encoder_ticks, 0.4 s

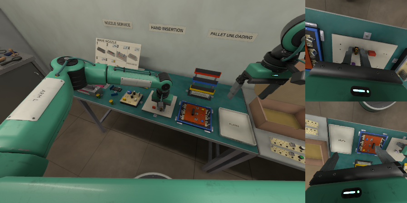R joints 112 73 -89 124 -72 104 -127, 429 -353 270, 0 0 -100, 0 100 0, 110. L joints 92 10 -106 90 91 -75 61, 553 -48 29, 0 0 -100, 33 94 0, 23. Torso joints 470. Camera 134 -1 560, 67 1 -74, 1 -100 0
3323,2876,1034,3456,1228,3236,607,110,3090,2163,847,3077,3087,1198,2738,23,470

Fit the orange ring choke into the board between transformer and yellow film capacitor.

3323,2876,1034,3456,1228,3236,607,110,3088,2165,849,3078,3087,1201,2742,11,470
